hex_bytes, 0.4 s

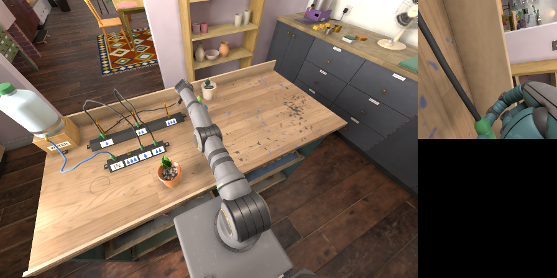R -95 589 787, 42 85 33, -45 -11 89, 3, tips 14 27 90, 17 48 92, 5 38 53. Base. Head -25 52. Camera 632, 0 79 61, 100 0 0

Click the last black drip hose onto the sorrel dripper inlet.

5F87B86EA7FD7ED876FFF800800800800800800800800800800800800800800
